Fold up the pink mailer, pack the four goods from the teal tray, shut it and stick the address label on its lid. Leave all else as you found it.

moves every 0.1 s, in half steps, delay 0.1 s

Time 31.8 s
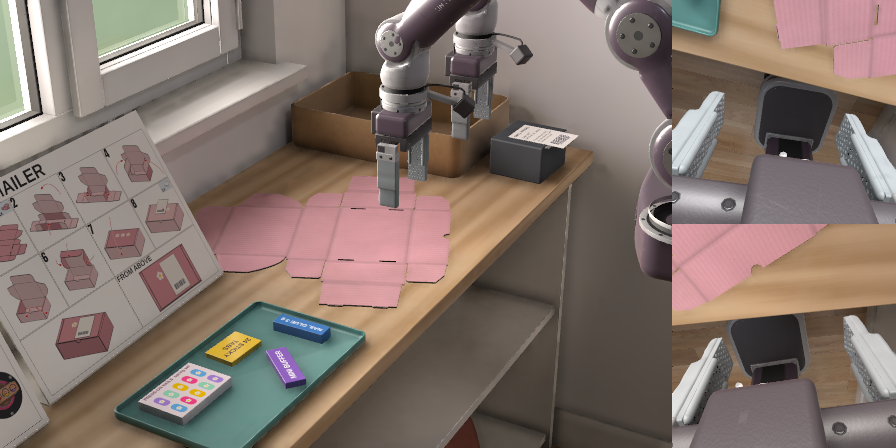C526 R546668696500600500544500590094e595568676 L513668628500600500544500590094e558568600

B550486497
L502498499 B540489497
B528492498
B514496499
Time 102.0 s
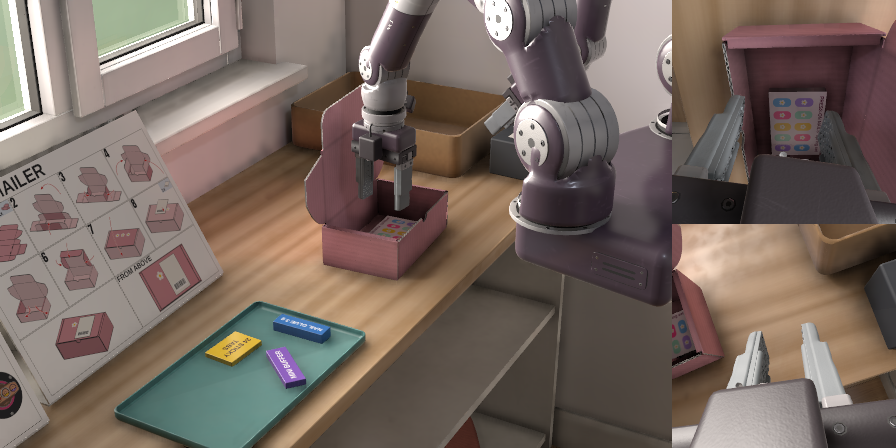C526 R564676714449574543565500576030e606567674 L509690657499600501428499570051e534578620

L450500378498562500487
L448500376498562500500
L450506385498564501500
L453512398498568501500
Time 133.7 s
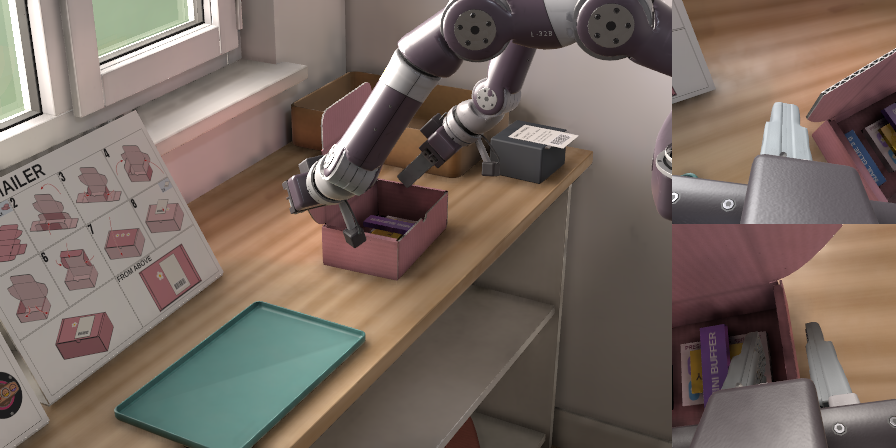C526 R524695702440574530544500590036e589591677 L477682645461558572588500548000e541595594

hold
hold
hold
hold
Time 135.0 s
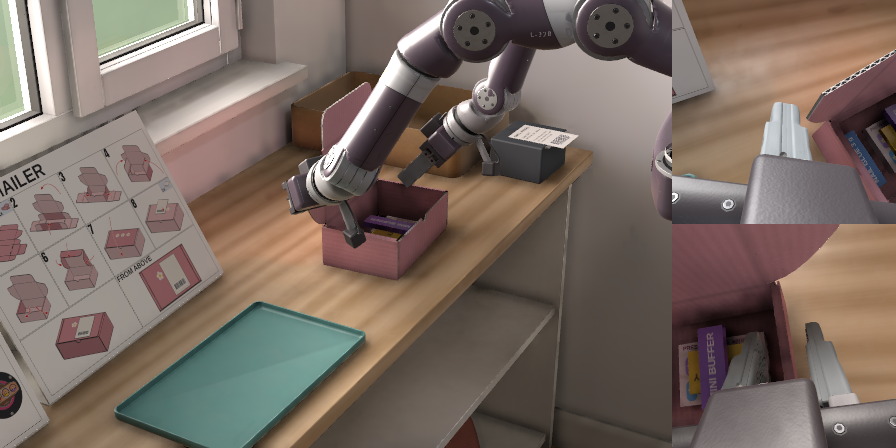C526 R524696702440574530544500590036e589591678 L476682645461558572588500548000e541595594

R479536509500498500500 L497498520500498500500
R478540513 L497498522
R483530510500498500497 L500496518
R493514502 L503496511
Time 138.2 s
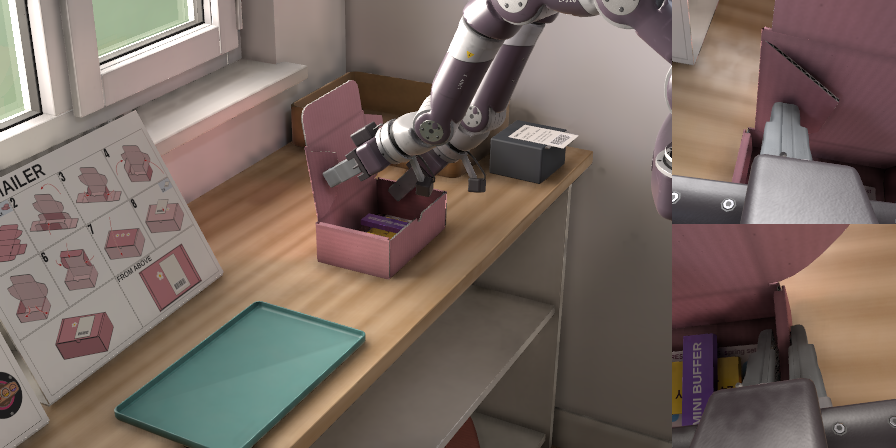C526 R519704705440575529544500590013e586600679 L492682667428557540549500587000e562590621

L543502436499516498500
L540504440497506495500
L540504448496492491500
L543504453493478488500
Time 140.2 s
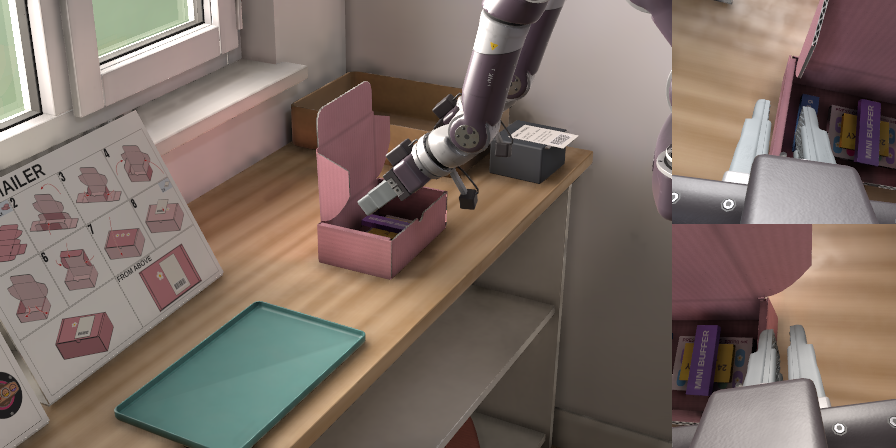C526 R528686713428567517523501597012e597586690 L505686651435569533545500589024e565583616

R515468574501442523500 L505524505493506488500
R494472565501450519500 L503528503496506491500
R450486543501470511500 L500536502498502493500
R422496524 L496538501
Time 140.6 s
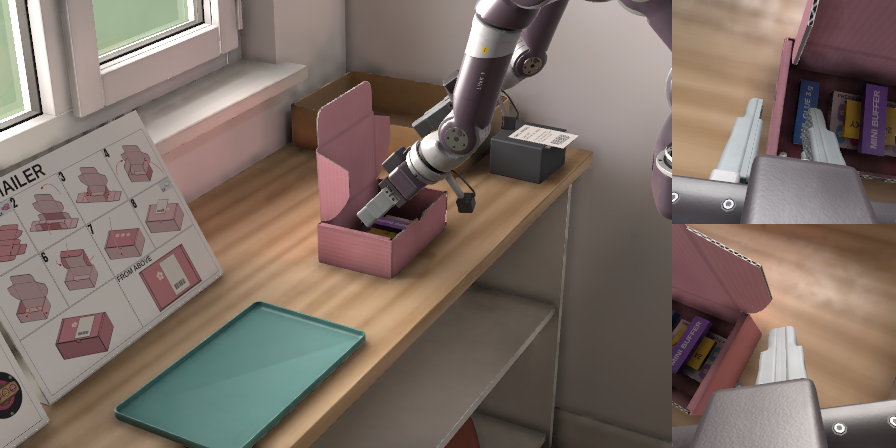C526 R526681726419558492490500599000e602591707 L506692652441574532548500588035e563587617

R442500508 L496524499500500500500
hold
hold
hold
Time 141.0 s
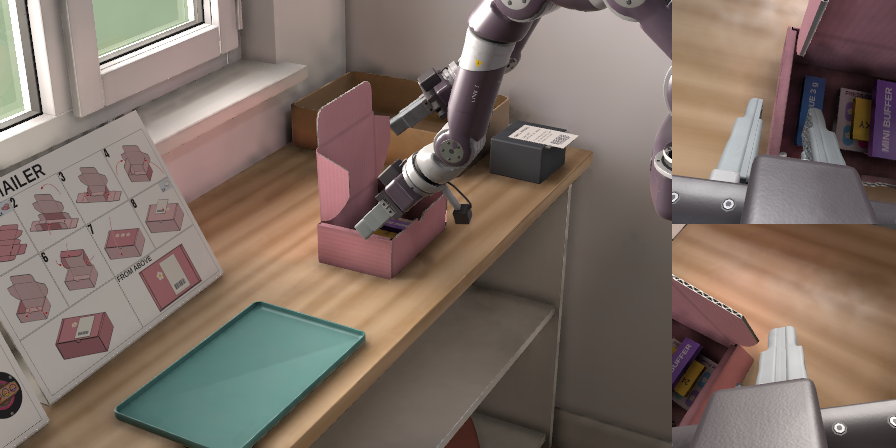C526 R518682728419557491489500599000e599594707 L505696653441574532548500588035e562589617

R500498498
L498500500
R497500497 L496500499
hold
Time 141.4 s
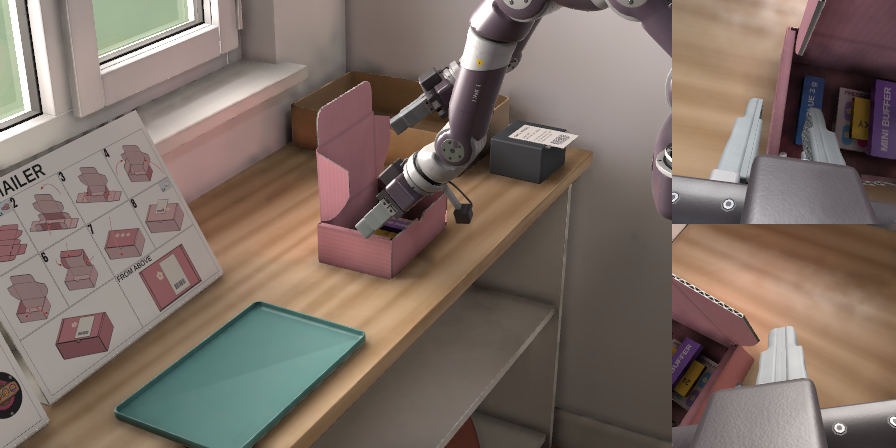C526 R518682728419557491490500599000e599594707 L505696653441574532548500588035e562590617

hold
L501498496
hold
L500498498
R497498495 L498508501
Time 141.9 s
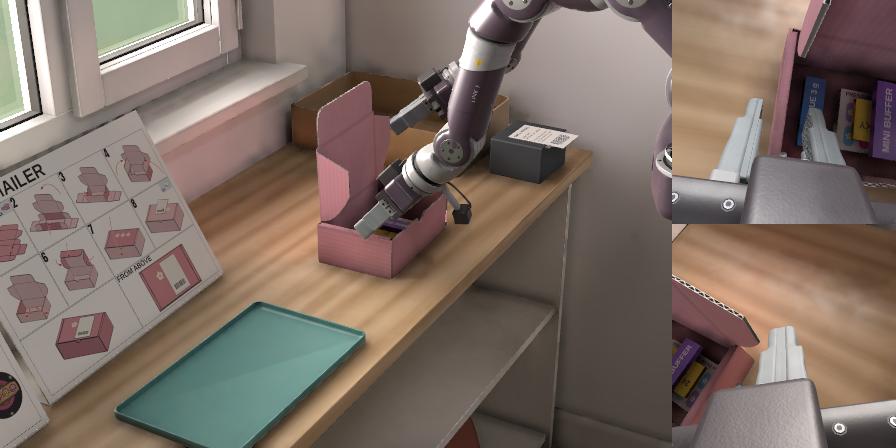C526 R518682728419557491490500599000e599594707 L504696652441574532548500588035e562590617

R490498491 L488524505
R482498489 L482536508
R480498489 L480538507
R486498488 L486530505502502500497
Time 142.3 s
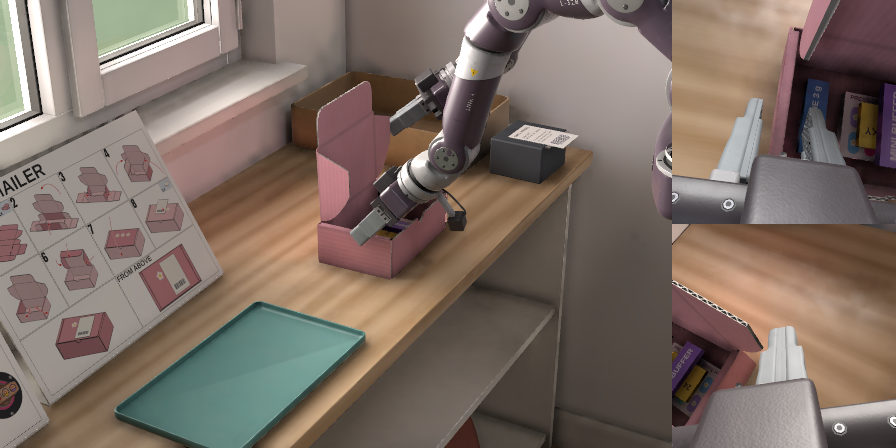C526 R515682726419557492490500599000e597595705 L501701654441574532548500588035e559597618

R494498490 L496514501
R498496491 L502502499500500500485
R500496492
R506498485 L502498500500500500483
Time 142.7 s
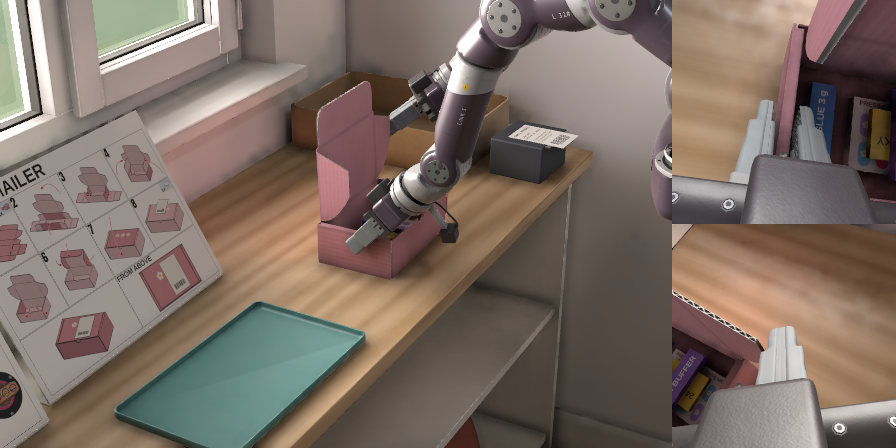C526 R513682725418557492490500599000e596595704 L500704654441574532549500587017e558599618

R515498473
R523498466 L500498498
R524500461
R521500458500502500500
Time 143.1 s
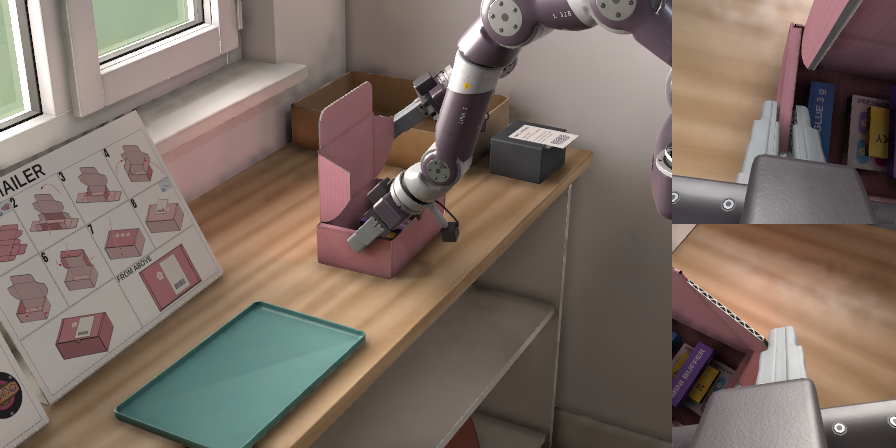C526 R517682720418557492490500599000e597592702 L500704654441574532548500588013e558599618

R517500457500506500500
R511498455498512500500
R502498457498520500500
R496498460500526500500
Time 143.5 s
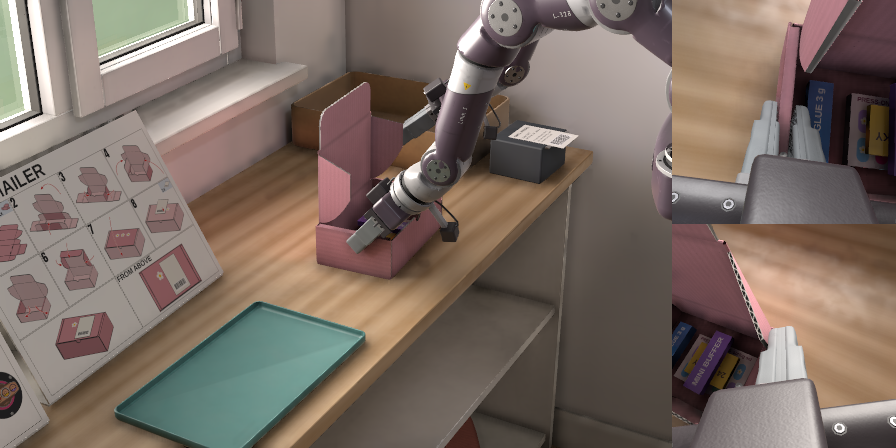C526 R520682712418557497497500600000e597589695 L500704654441575532548500588013e558599618

R491500463502530500500
R486500466500532500500
R481500467500534500500
R478500472500536498500
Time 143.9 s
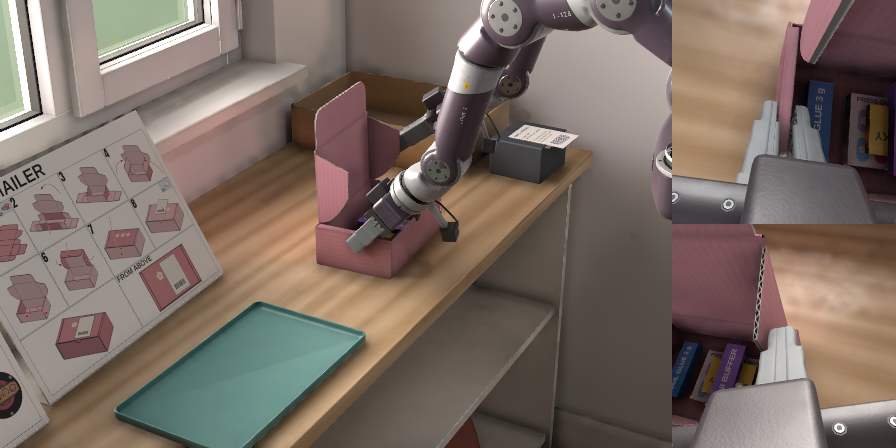C526 R517682705419557515518501598000e594588683 L500704654441574532548500588013e558599619

R472498479502536499500
R469498484502532500500
R465500491500528500500
R463500499500520500500
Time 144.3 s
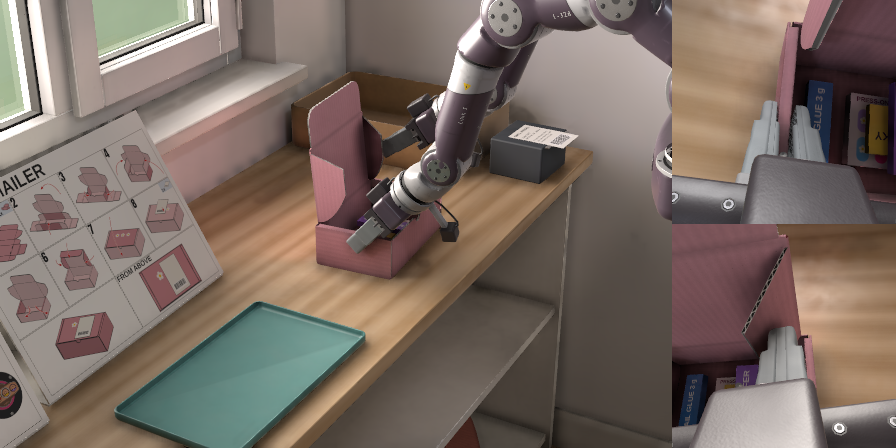C526 R511682701425557534541500591000e589591673 L500704654441574532548500588013e558599619

R464498505500512500500
R468498513500506500500
R469496515
R476496513
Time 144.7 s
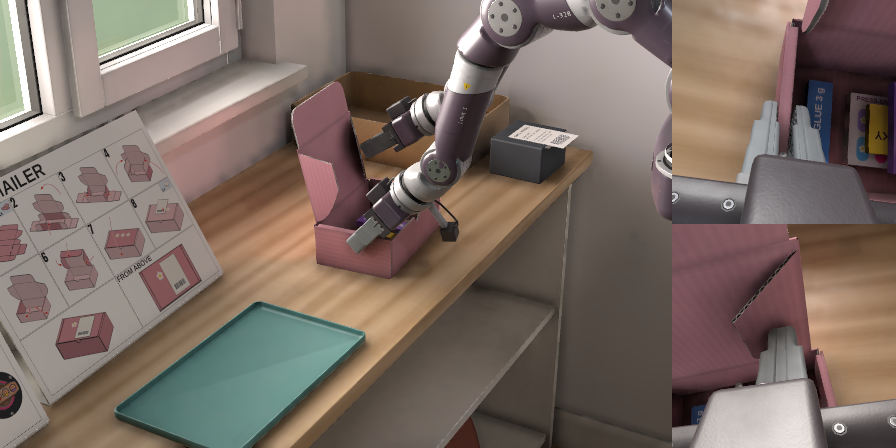C526 R503682702428558539548500588000e586594673 L500704654441575532548500588013e558599619

R488496505
R515496499500496500500
R548496489500490500500
R571496489500484502500
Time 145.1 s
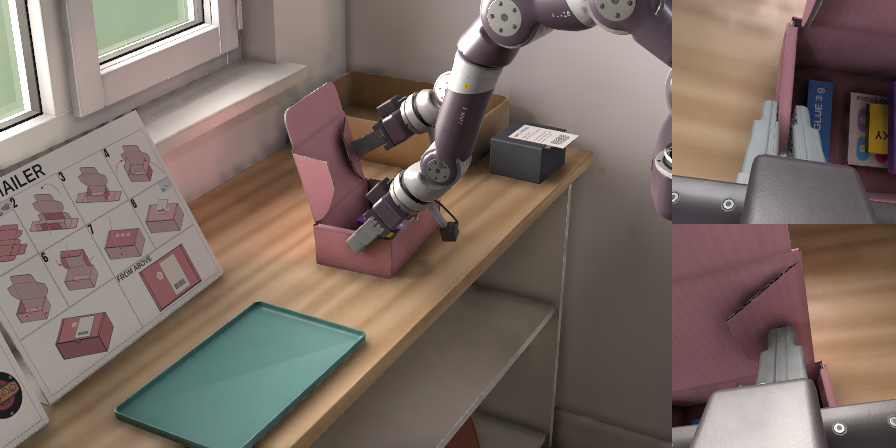C526 R503682703428558538547500589000e587592673 L500704654441574532548500588013e558599619

R580498495500480502500
R576500502499486498500
R574504502497496495500
R566504498496508491500
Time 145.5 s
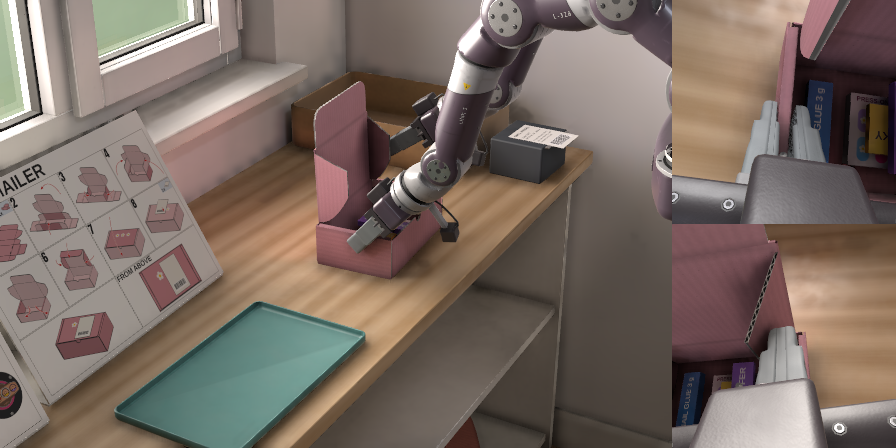C526 R519681702424558530537500593000e594586677 L500704654441574532549500587013e558599618

R562504491495520488500
R550504488495522488500
R527502492
hold
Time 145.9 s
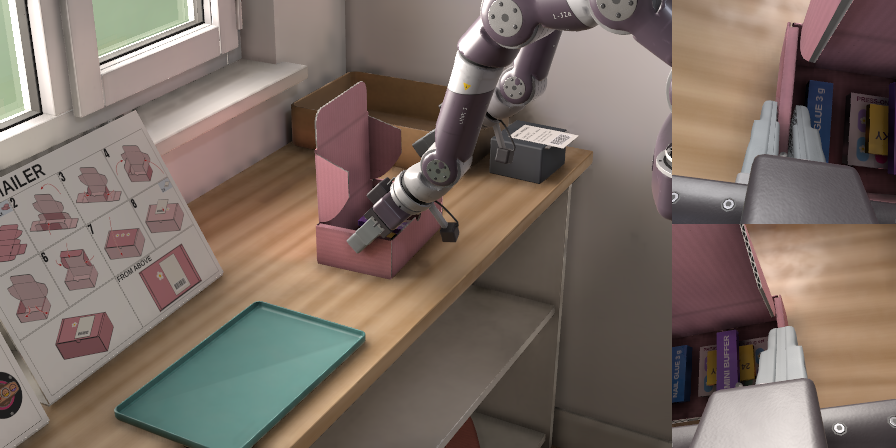C526 R530682701432564536547501588000e595582674 L500704654441574532549500587013e558599618

hold
hold
hold
R504498499 L502498500
R507498498 L504498501
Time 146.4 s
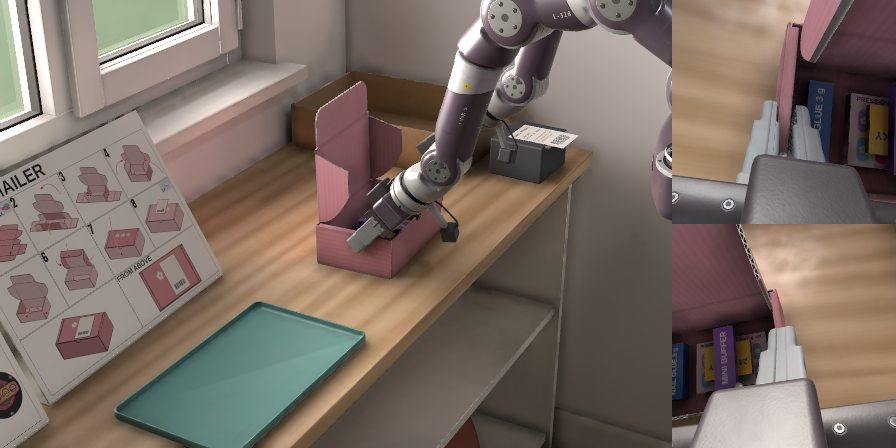C526 R530682701433564536548500588000e595582674 L500704654441574532549500587013e558599618

hold
R504498499
hold
hold
R498470491527484498500
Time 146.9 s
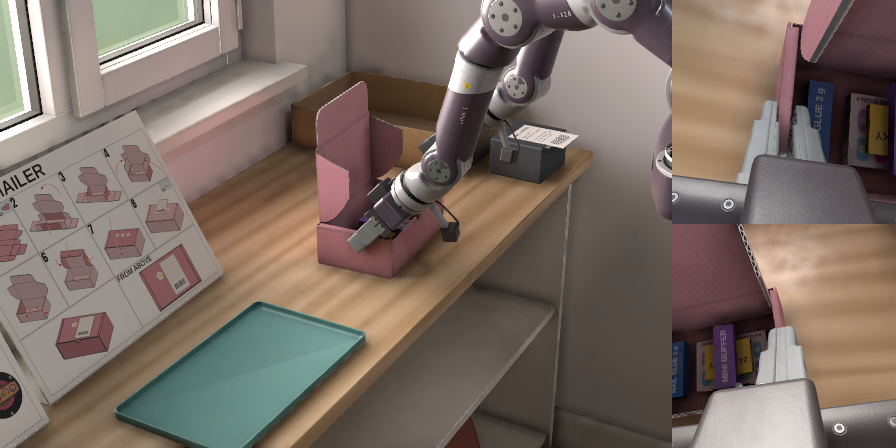C526 R531682701433564536548500588000e596582674 L500704655441574532549500587013e559599619

R494444482555468495500
R493430478569460495500
R493430478569458495500
R491430477569458496500
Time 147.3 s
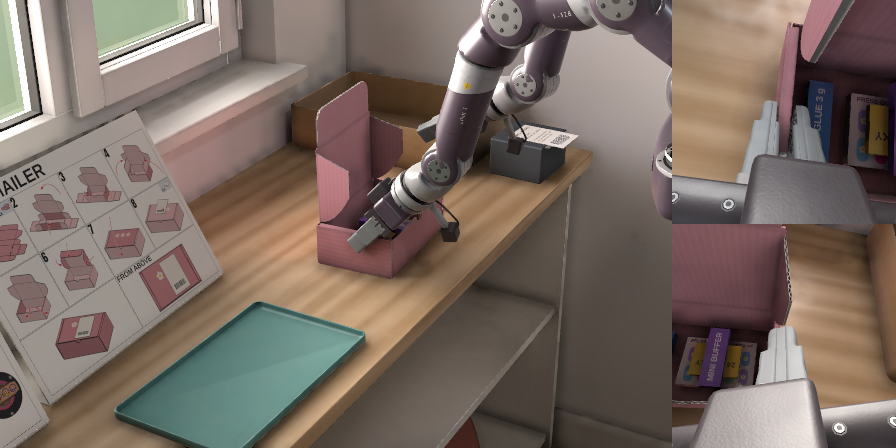C526 R529670697424550542523460589000e597577669 L500704655441574532549500587013e559599619

R487432478569462496500
R461436484571470495500
R430440493576478494500
R414446499577484496500
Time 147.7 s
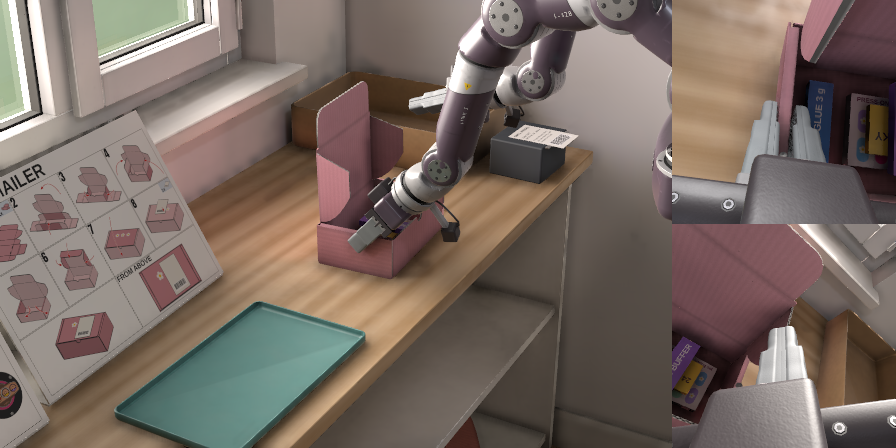C526 R521657694416531544503420561000e597577666 L500704655441574532549500587013e559599619

R412444499579484497500
R414444497577484496500
R421446495573486497500
R451466496548490499500
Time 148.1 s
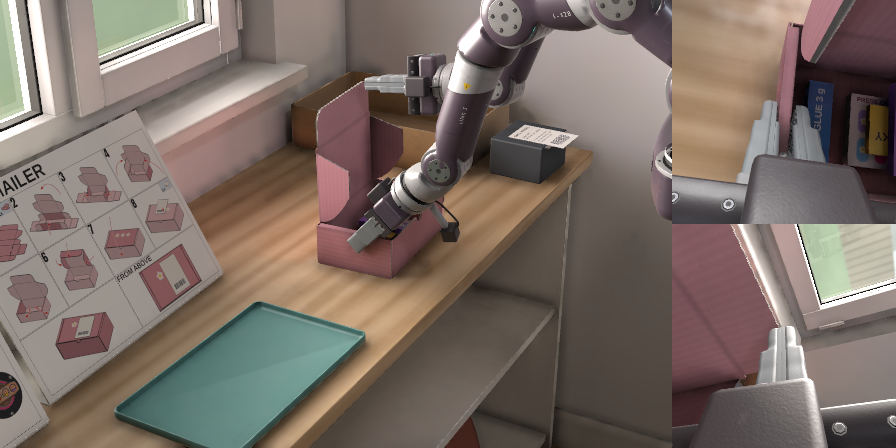C526 R502646694411507545497401510000e590584665 L500704655442574533549500587013e559599619

R484486498518496500500
hold
hold
R481508510
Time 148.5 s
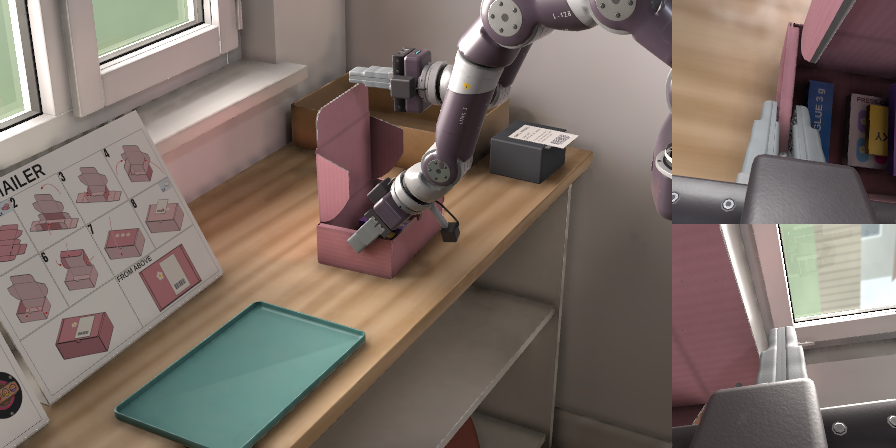C526 R500644693410504544497400501000e589585665 L500704655441574533549500587013e559599619

R466518520
R480518514
R506512500
R521508489
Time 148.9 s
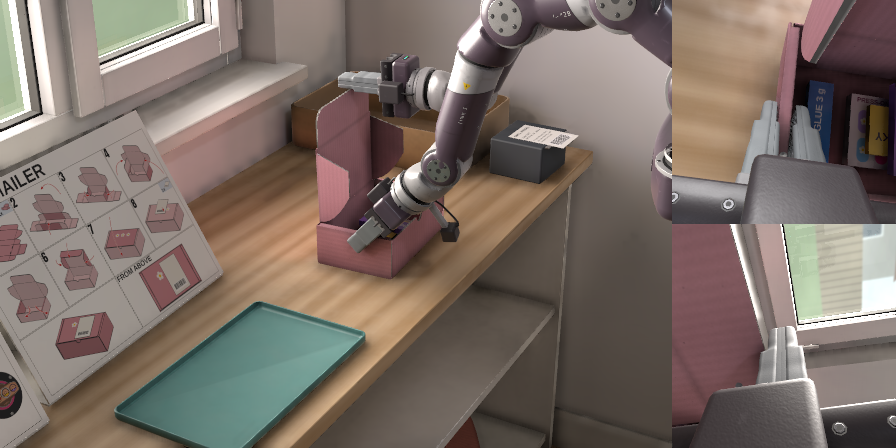C526 R496648696410504544497400501000e587590666 L500704655442574533549500587013e559599619

R528508488
R530508487
R532512485
R537520482
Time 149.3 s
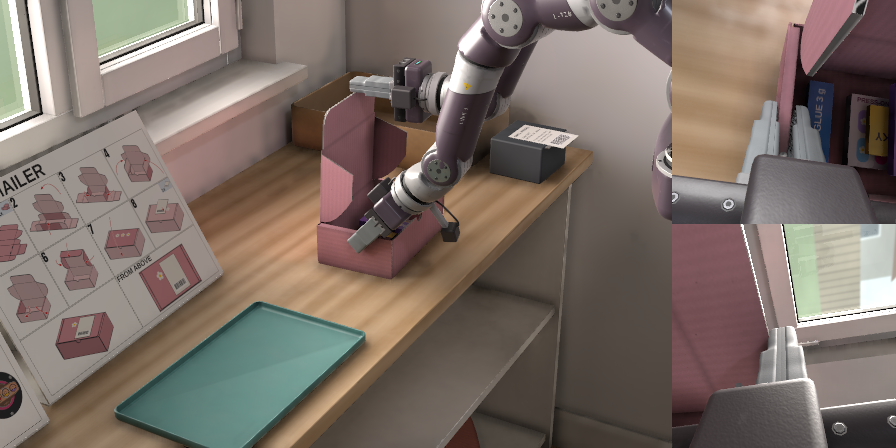C526 R502649693410503544498400501000e588589665 L500704655441574532548500587013e558599619

R540530481
R539544483
R534560486
R525576490
